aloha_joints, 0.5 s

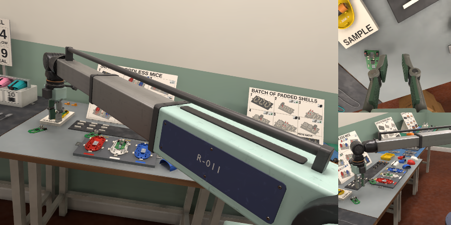R joints 45 90 249 247 0 -90 71, 728 -673 870, 0 0 -100, -90 43 0, 27. Torso joints 613. Camera 290 207 1275, -2 -94 -33, -99 -3 16
[0.782, 1.564, 0.249, 0.247, 0.000, -1.565, 1.236, 0.28, 0.613]

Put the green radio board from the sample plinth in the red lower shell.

[0.747, 1.554, 0.274, 0.272, 0.000, -1.556, 1.358, 0.28, 0.613]
